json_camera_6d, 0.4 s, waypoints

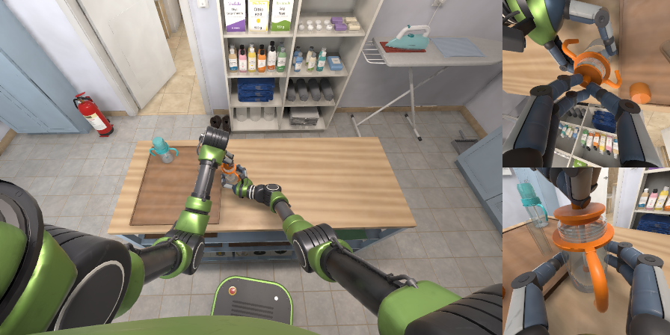R -99 23 986, -57 -56 60, 81 -50 31, 51, tips 0 -34 145, 12 33 146, -12 34 146. L -103 -25 918, 35 32 88, -91 -10 40, 0, tips 0 8 145, 12 -13 148, -12 -1 143. Base. Camera 907, 0 -54 -84
{"right": {"position": [-0.099, 0.023, 0.986], "rotation": [-0.123, -0.663, -0.739, 0.812, -0.495, 0.309], "gripper": 0.051, "thumb": [0.000, -0.034, 0.145], "index": [0.012, 0.033, 0.146], "middle": [-0.012, 0.034, 0.146]}, "left": {"position": [-0.103, -0.025, 0.918], "rotation": [-0.221, 0.940, -0.260, -0.912, -0.105, 0.397], "gripper": 0.000, "thumb": [0.000, 0.008, 0.145], "index": [0.012, -0.013, 0.148], "middle": [-0.012, -0.001, 0.143]}, "base": [0.000, 0.000, 0.000]}

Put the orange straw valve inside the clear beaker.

{"right": {"position": [-0.099, 0.022, 0.985], "rotation": [-0.120, -0.663, -0.739, 0.807, -0.498, 0.316], "gripper": 0.036, "thumb": [0.000, -0.010, 0.139], "index": [0.012, 0.013, 0.141], "middle": [-0.012, 0.013, 0.141]}, "left": {"position": [-0.102, -0.022, 0.923], "rotation": [-0.221, 0.940, -0.260, -0.912, -0.104, 0.398], "gripper": 0.000, "thumb": [0.000, -0.002, 0.140], "index": [0.012, 0.004, 0.141], "middle": [-0.012, 0.002, 0.142]}, "base": [0.000, 0.000, 0.000]}
